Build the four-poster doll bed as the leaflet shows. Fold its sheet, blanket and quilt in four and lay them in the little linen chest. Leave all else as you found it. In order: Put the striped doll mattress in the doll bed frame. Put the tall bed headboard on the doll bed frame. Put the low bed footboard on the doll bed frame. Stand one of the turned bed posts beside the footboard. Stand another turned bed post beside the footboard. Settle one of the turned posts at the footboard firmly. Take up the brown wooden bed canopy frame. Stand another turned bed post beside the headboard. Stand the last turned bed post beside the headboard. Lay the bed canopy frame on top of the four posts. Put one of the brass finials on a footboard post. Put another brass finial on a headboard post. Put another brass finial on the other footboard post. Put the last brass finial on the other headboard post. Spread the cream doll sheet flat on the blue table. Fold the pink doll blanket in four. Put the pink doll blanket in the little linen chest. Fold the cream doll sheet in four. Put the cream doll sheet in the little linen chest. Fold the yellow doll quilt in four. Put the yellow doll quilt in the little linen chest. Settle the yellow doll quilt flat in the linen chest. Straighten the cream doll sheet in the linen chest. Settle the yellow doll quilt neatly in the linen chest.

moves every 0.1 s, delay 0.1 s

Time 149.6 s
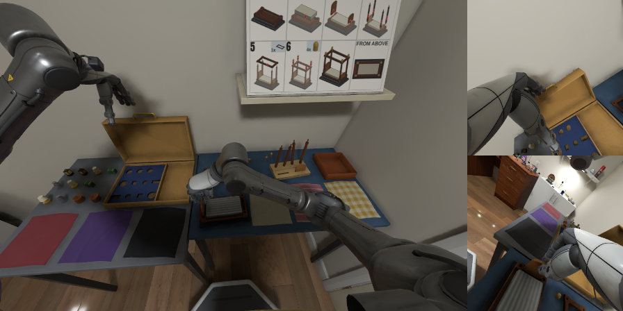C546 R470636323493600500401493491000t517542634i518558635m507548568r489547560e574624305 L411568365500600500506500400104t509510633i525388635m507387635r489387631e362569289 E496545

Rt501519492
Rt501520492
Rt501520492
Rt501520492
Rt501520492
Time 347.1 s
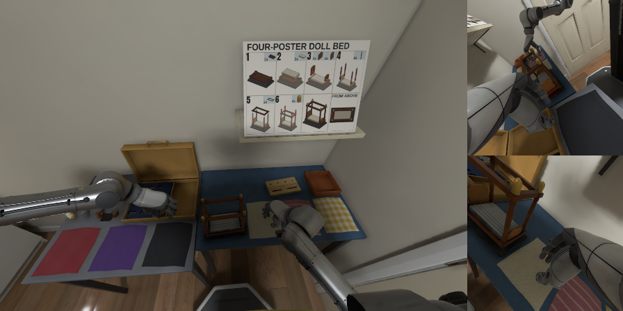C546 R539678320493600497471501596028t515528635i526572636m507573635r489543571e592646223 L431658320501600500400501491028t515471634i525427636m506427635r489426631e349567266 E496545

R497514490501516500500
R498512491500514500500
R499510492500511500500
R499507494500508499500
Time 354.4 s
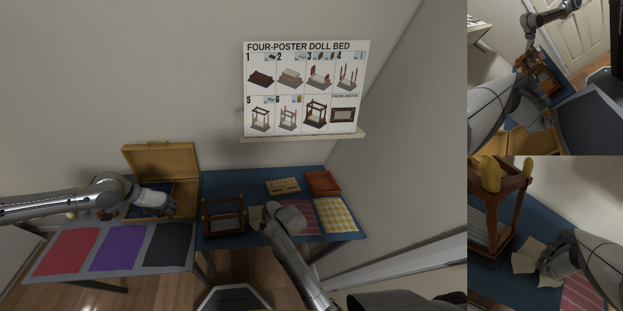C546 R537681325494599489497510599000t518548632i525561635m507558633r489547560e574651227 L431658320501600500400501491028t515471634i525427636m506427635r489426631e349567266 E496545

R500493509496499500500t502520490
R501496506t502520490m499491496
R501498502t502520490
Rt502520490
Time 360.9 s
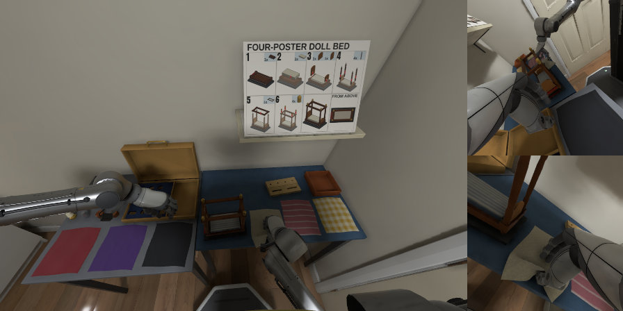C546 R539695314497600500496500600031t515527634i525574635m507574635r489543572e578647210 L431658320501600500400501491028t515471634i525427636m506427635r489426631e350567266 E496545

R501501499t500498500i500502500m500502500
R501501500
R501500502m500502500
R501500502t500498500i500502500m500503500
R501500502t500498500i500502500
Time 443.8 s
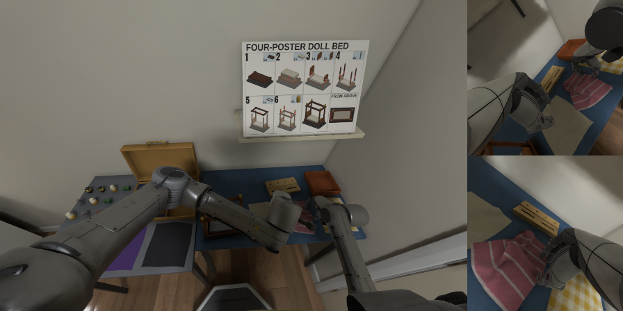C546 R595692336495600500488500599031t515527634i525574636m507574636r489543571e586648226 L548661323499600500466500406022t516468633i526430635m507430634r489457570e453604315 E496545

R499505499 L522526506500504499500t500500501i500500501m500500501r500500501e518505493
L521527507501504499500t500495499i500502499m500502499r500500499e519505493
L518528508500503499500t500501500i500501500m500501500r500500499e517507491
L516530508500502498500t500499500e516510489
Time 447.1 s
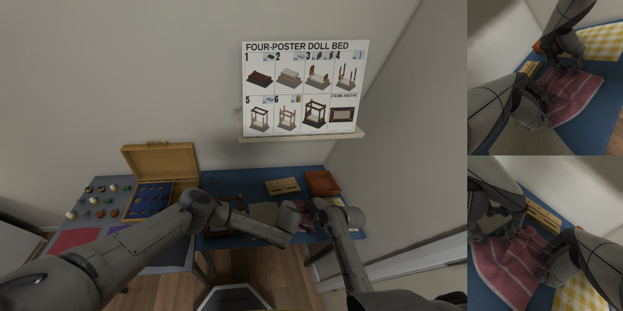C546 R595696336495600500488500599025t515530634i526573636m507571635r489543571e586648226 L564695331501600498458499409016t516466634i526433635m507433635r489457572e469614303 E496545

R500499499m500505502
R499497499t499492501i501505500m500508502
R498498501499500499500i500503500m500509502
R497499503498500498500t500500499i499500500 Lm500498500
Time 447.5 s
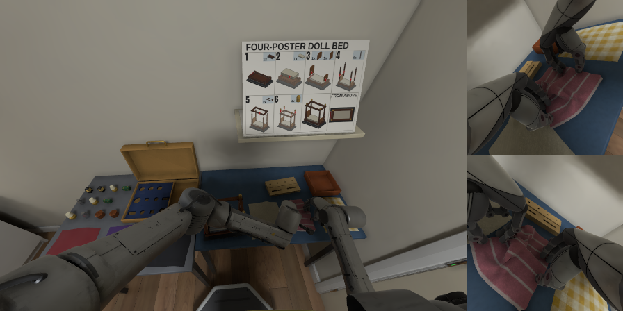C546 R594695336495600499488500599037t514523635i526577636m507577636r489543571e586648226 L564695331501600498458499409016t516466634i525433635m507434635r489457572e469614303 E496545

Rt501503500i499498500 Lm499498500
Rm501501500
hold
Rt500501500m501499500
Rm500499500 Li501501500
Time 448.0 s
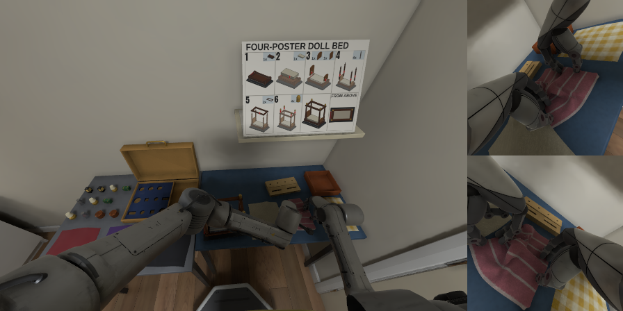C546 R594695337497600498488502599034t515526634i525575636m508578636r489543571e585648228 L564695331501600498458499409017t516466634i525433635m506433635r489457572e469614303 E496545

Rm500498500
Rm499498500
R499501499
R499502499m500498500
R499503499m500499500
Rm500499500 Lm501500501
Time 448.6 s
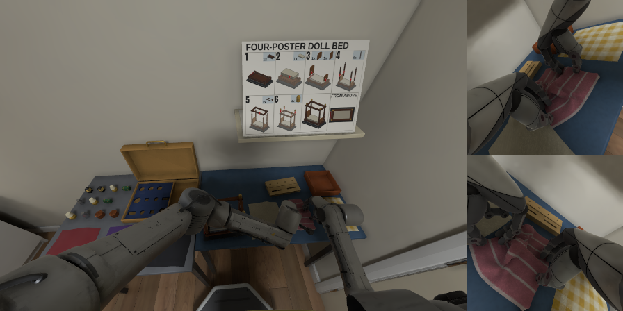C546 R594695337497600498488501599032t515527634i525575636m507575635r489543571e585648228 L564696331501600498458499409016t516466634i526434635m506433635r489457572e469614303 E496545

hold
Rt500502500i500499500m500499500
R500503498t500505499i500497499r500500499
Rt501510498i500495499m500497499r500500497
R500502497t501517495i499492498m500493498
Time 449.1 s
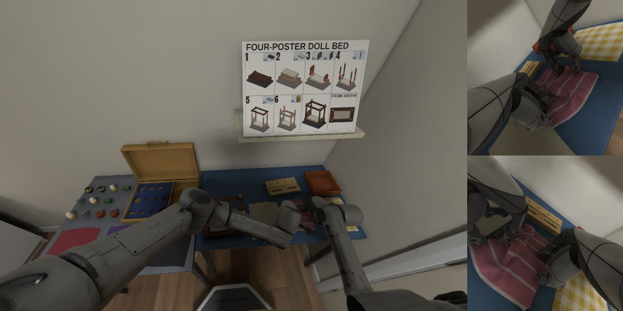C546 R594696337497600498488501599024t515531634i525571635m507572634r489544570e586648228 L565695331501600498458499409016t516466634i526434635m507433636r489457572e469614303 E496545

R499502497t502520494i499490498m500491498r500500497 Lm499499500
R499502497t501515495i499492498m500493498r500500497
Rt499505499i500496500m500497500r500500497
R499501497t499505498i500496499m499496499r500500497
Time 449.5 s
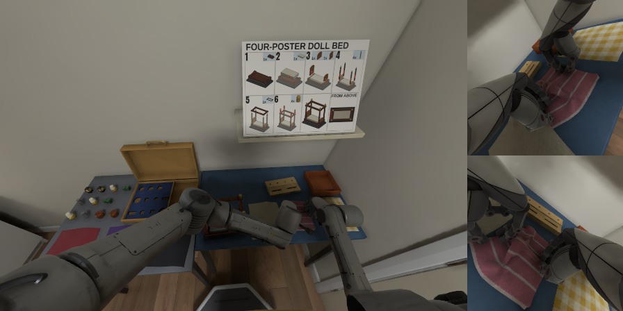C546 R594696336497600498488501599000t519548629i524562633m507564632r489544566e585648227 L564695331501600498458499409016t516466634i526434635m506433635r489457572e469614303 E496545

R499502497t499506498i500495499r500501497
Rt499507498i499495499m500496499r500501497
R499503497t499507498i499495499m500497500r500501497
Rt499508498i499494499m500497500 Lm501499500
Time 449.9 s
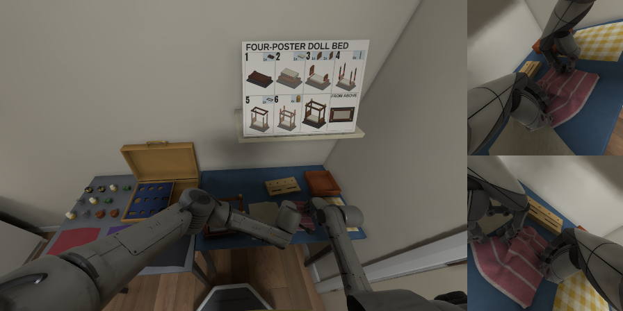C546 R594696336497600498488501599000t519549630i524562633m506560632r489545562e585648227 L564696331501600498458499409016t516466634i526434635m506433635r489457572e469614303 E496545

R500503497t500508497i499493498m500497499r500501498
R500503496t500509497i499492498m500496499
Rt500509497i499491498r500502499
Rt500510497 Li499499500m500500501
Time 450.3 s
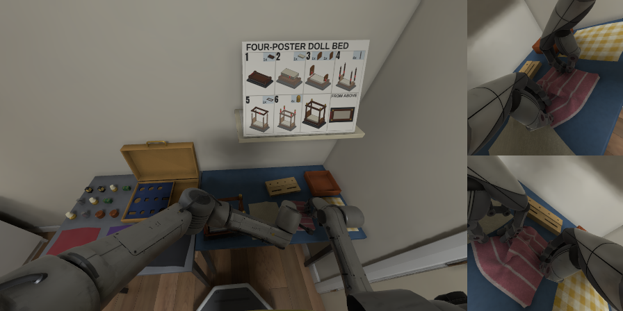C546 R594696336497600499488501599000t519549630i525562634m506559632r489546560e585648226 L565696331501600498458499409016t516466634i526434635m507433635r489457572e469614303 E496545

R499504496t500511495i499490497m500496498
R499504496t500511495m500495498
R499503496t500511495
Rt500511495i498490497
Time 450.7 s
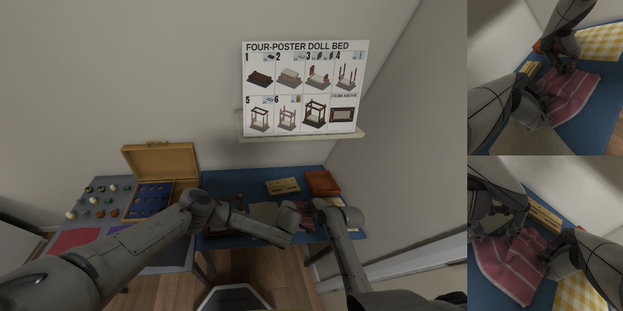C546 R594696335497600499488501599000t519549631i525561635m506558632r489547560e585648226 L565695331501600498458499409016t516466634i525433635m507433636r489457572e469614303 E496545

R499504497t500512495 Lm499500500
Rt500512495
Rt500512495i498490496m500495498
Rt500513495 Lm500499500
Rt500513495
Rt500513495
Rt501513494i498489496m499494497
Rt501513494
Rt501513494
Rt500512494
Rt500512494 Lm501499501
Rt500513495
Rt501513495m500495498
Rt501513495
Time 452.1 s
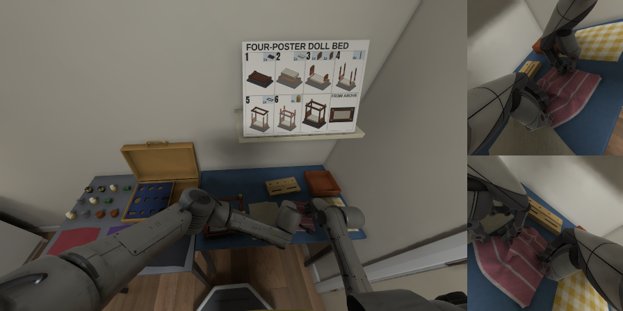C546 R594696335497600499488501599000t519550631i525561635m506557633r489547560e586648226 L565695331501600498458499409016t516466634i525433635m507433636r489457572e469614303 E496545

Rt501513494 Le503493504
Rt501513494i498488496m500494497 L500500500e506487509
Rt501513494 Le507484510
R499502498t501513494
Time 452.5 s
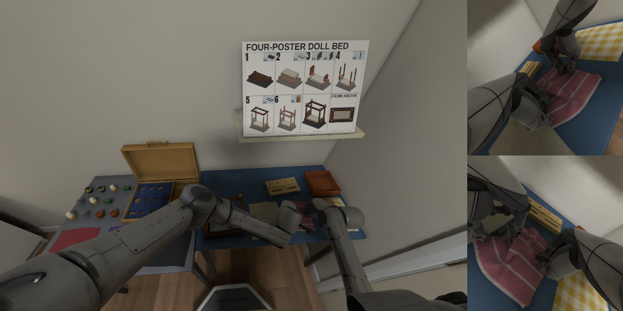C546 R594696335497600499488501599000t519549631i525561635m506557633r489547560e586648226 L565695332501600499458499409016t516466634i525433635m507434635r489457572e471610306 E496545

R499500498t501513494 L500501499
R499498498t501513494 Lm499499500e499507495
R499495498t501514494 L499502498i501500500
R499494499t501514494 Le498511492
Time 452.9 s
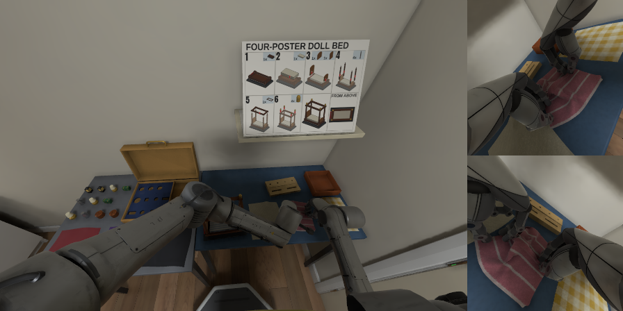C546 R594695335497600498488502599000t519549632i525561635m506557633r489547560e585648225 L565695331501600498458499409016t516466634i525433635m506434635r489457572e470611305 E496545

R500494500t501514494 L499502499500499500500
Rt501514494 L499502499500496500500i500500501
R501497500t501514494 L499502499500494500500m500498501
R502498501t501514494 L499502499500493500500i500499501
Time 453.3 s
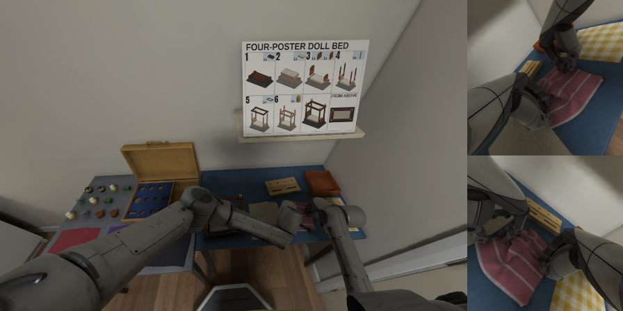C546 R594694335497600498488502599000t519549632i525561635m506557633r489547560e586648226 L565696331501600498462499408015t516466634i526435635m506433635r489457572e471613303 E496545

R504497502501500501500t501514494 L499502499500493500500m501499501
R505498503t501514494 L499502499500493500500i500498500
R506498503500501500500t501514494 L499502498500493500500i500497500
R506498504500501500500t501514494 L499502498500493500500
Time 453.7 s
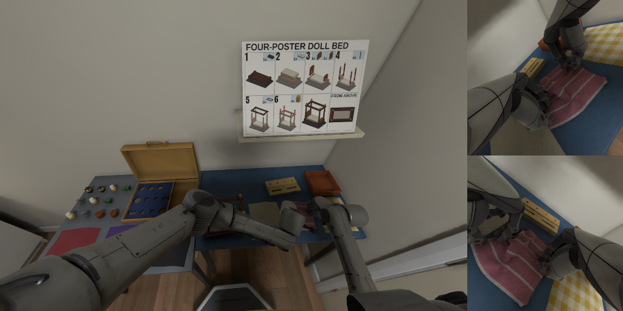C546 R596693336496600498489501599000t519549632i525561635m506557633r489547560e588647227 L565696331502600499471499404016t516466634i525434635m507433635r489457572e472615301 E496545

R506499503t501514494 L499502498500494500500
R507499503t501514494 L499502498500494501500i501498501m500499501
R507499503t501514494 L500502498500495501500
R506498504t501514494 L500502498500495500500
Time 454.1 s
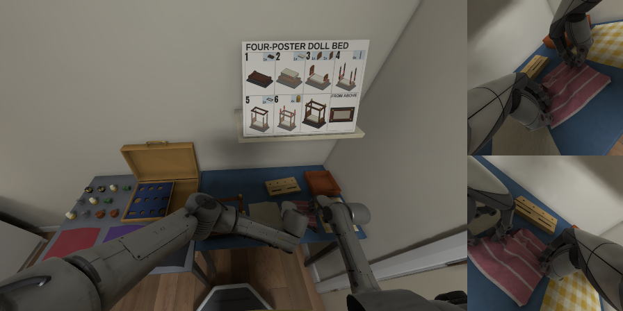C546 R599693338496600498489501599000t519549632i525561635m506557633r489547560e590647229 L565696331501600499479499402016t516466634i526433635m507433635r489457572e475616299 E496545

R505499503500500501500t501514494 L500502499500496500500e506499497
Rt501514494 Lm499499501e505498499
R501499500t501514494 L499502499499499500500i500499500
Rt501514494
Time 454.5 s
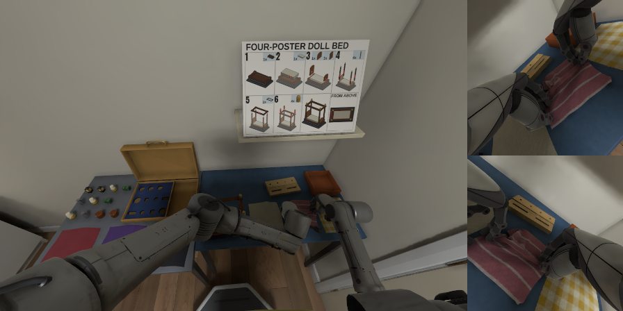C546 R601693339495600498489501599000t519549632i525561635m506557633r489547560e591646230 L565695331502600499482499402016t516466634i526433635m506433635r489457572e476615299 E496545

Rt501514494
Rt501514494i498488496
Rt501514494
Rt501514494m500494497 L498495498
Rt501514493m500493497 L498487499500500500500t500499500i500500501m501501500
Rt501515493 L500484505500502500500t500496499i500502500m500502499
